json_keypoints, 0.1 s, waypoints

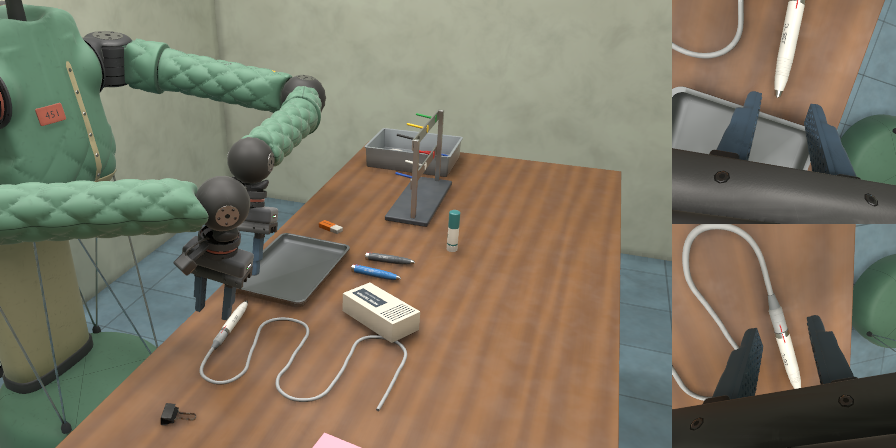R 791 -319 887, -17 -3 -98, -97 -16 18, 40. L 759 -176 885, 6 -34 -94, -99 -17 0, 39. Camera 1409 -1086 1530, -39 80 -45, 90 44 -1
{"right": {"points": [811.3, -315.5, 1005.2, 819.6, -314.6, 881.9, 761.7, -324.1, 892.3]}, "left": {"points": [752.3, -135.1, 997.2, 730.6, -180.7, 884.5, 788.3, -170.9, 884.6]}}

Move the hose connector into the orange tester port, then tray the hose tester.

{"right": {"points": [814.2, -315.9, 1005.0, 817.3, -315.1, 881.9, 763.8, -324.0, 892.9]}, "left": {"points": [758.6, -160.6, 969.8, 743.5, -205.5, 857.3, 788.4, -197.6, 857.3]}}
